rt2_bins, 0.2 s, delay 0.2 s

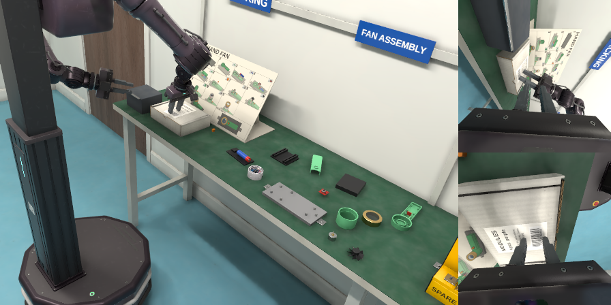R 442 4 70, 1 34 -94, -100 0 -1, 30. L 306 122 150, 86 -46 -23, 26 0 97, 20. Base. Camera -482 -1191 829, 62 58 -53, 72 -69 9

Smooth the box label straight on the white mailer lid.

0 128 128 138 128 128 128 185 128 128 128 128 128 128 208 128 128 128
